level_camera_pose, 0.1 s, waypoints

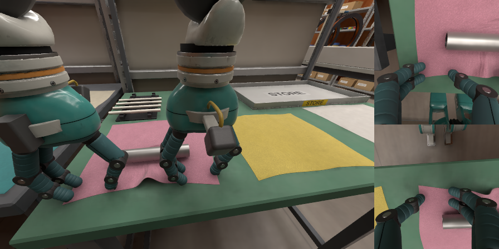R 19 183 154, 0 100 0, -99 0 -13, 41, tips 0 -30 146, 12 29 147, -12 29 147. L -148 183 127, -1 100 0, 99 1 14, 40, tips 0 29 145, 12 -28 147, -12 -28 146. Base. Head -9 31. Camera 200, 0 52 85, 100 0 0
R505546288500600500401500487041t500500500i500500500m500500500 L463546282499600500599501514040t500500500i500500500m500500500 B500500500 E500500

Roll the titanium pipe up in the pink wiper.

R505547288500600500401500485042 L463546282499600500599501515040i500499500 E500498
